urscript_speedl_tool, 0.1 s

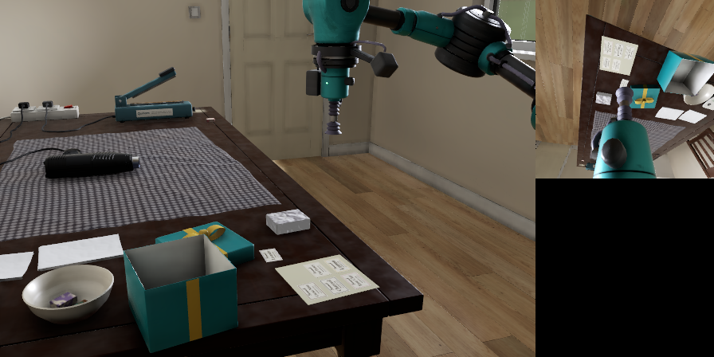R 96 173 729, 0 100 0, -65 0 -76, 40. Camera 441, 0 32 95, 100 1 0

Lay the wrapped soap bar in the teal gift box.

speedl(in_tool([-0.167, -0.117, 0.130, -0.01, 0.01, 0.55]), a=5)
rq_move(0)
